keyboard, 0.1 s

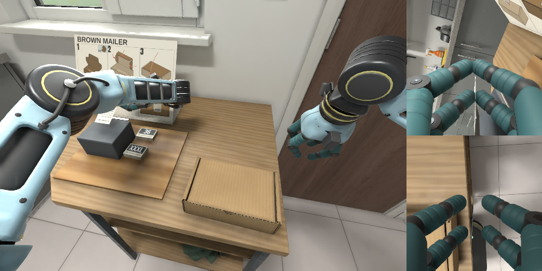R 241 313 291, 7 96 27, 97 0 -25, 14, tips 19 -15 131, 19 15 131, -19 15 131, -19 -15 131. L -286 312 522, -97 16 17, 20 95 26, 0, tips 19 5 131, 19 -8 131, -19 -6 131, -19 8 130. Base. Head 11 43. Camera 456, 0 68 73, 100 0 0

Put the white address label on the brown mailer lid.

R> x1 L> d4 r1 w6 e5
